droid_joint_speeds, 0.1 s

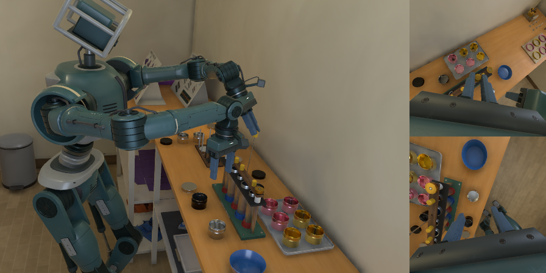R joints 103 29 -96 79 -79 93 -99, 534 -149 261, 0 -1 -100, -53 -85 0, 60. L joints 102 13 -82 75 73 -79 46, 611 -6 356, 55 -16 -82, -30 -96 -1, 15. Torso joints 433. Base. Camera 637 -1145 830, -15 90 -41, 97 20 9

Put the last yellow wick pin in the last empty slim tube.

[-0.01, -0.02, 0.00, -0.05, 0.00, 0.00, -0.02, 0.46, -0.08, -0.01, -0.03, -0.01, -0.06, 0.06, 0.01, 1.00, 0.000, 0.000, 0.000, 0.00]
